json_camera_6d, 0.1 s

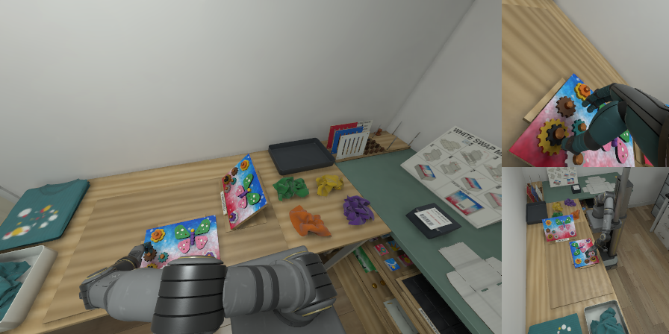R -371 332 587, -1 70 72, -15 -71 69, 58, tips 15 3 104, 18 73 105, 3 72 105. Base. Camera 748, 0 -69 -72
{"arm": {"position": [-0.371, 0.332, 0.587], "rotation": [-0.988, 0.101, -0.117, -0.154, -0.708, 0.689], "gripper": 0.058, "thumb": [0.015, 0.003, 0.104], "index": [0.018, 0.073, 0.105], "middle": [0.003, 0.072, 0.105]}, "base": [0.000, 0.000, 0.000]}

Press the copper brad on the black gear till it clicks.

{"arm": {"position": [-0.331, 0.306, 0.550], "rotation": [-0.988, 0.102, -0.116, -0.154, -0.708, 0.689], "gripper": 0.055, "thumb": [0.013, 0.005, 0.104], "index": [0.018, 0.073, 0.105], "middle": [0.003, 0.073, 0.105]}, "base": [0.000, 0.000, 0.000]}
